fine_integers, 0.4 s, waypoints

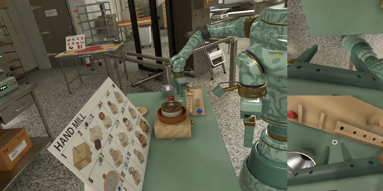R 447 -327 52, 1 1 -100, -34 94 1, 36. L 334 331 219, 0 0 -100, -39 -92 0, 108. Base. Camera 582 825 598, 8 -91 -41, -99 -2 -14
44741,-32717,5208,-5410,30865,113,3564,33446,33108,21921,-30750,6213,24,10814,0,0,0

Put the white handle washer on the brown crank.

44587,-32794,1446,-5277,30917,-19,3564,33442,33117,21914,-30752,6213,26,10814,-12,24,-4
